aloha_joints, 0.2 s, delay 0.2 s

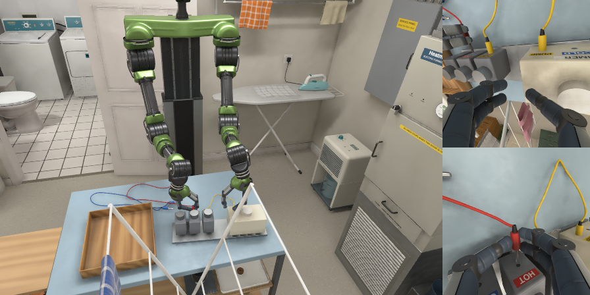R joints -12 26 72 -11 -101 -74, 625 -62 918, 6 48 -88, 9 87 48, 7, tips 0 -13 144, 12 11 146, -12 11 146. L joints -10 36 69 -17 -87 -95, 727 87 999, 16 -42 -90, 35 87 -34, 26, tips 0 22 146, 12 -21 146, -12 -21 147. Torso joints 711. Base. Camera 1575 -203 1889, -80 23 -55, 25 97 4
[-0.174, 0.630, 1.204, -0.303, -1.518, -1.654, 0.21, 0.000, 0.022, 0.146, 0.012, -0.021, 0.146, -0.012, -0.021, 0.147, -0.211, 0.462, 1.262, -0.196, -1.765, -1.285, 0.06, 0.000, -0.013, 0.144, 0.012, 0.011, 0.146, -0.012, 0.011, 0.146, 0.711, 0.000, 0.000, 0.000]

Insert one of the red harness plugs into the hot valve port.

[-0.170, 0.626, 1.194, -0.302, -1.503, -1.652, 0.21, 0.000, 0.022, 0.145, 0.012, -0.022, 0.147, -0.012, -0.021, 0.147, -0.203, 0.503, 1.198, -0.197, -1.738, -1.288, 0.00, 0.000, 0.004, 0.136, 0.012, -0.004, 0.139, -0.012, -0.003, 0.140, 0.711, 0.000, 0.000, 0.000]
